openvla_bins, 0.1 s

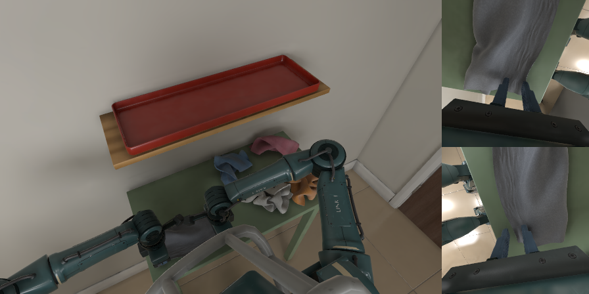R -6 280 832, 1 67 74, -45 -66 61, 26. L -182 335 796, 1 67 74, 44 66 -61, 27. Base. Camera 836, -1 -67 -75

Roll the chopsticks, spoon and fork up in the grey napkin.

128 131 132 128 128 128 61 128 129 130 128 128 128 63 128 128 128
